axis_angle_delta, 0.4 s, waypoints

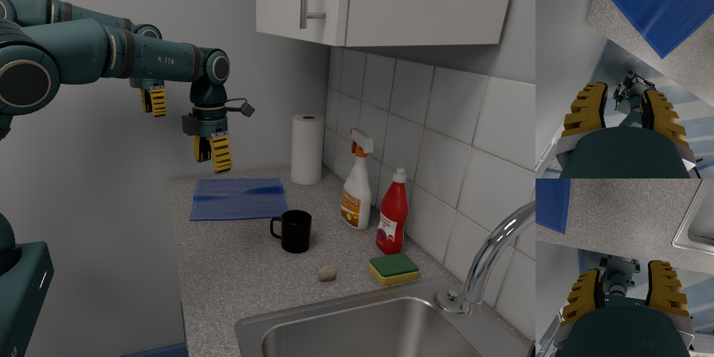R 573 49 268, 0 0 -100, 36 -93 0, 57. L 463 418 300, -1 0 -100, 37 -93 0, 46. Camera 474 -700 561, 26 88 -41, 96 -28 1

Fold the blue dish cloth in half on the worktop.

right position: -0.9 11.2 -7.9; rotation: 0.02 0.00 1.00 26.9; gripper: 3.5
left position: 6.3 4.6 -10.3; rotation: 0.01 -0.01 1.00 28.2; gripper: 3.6
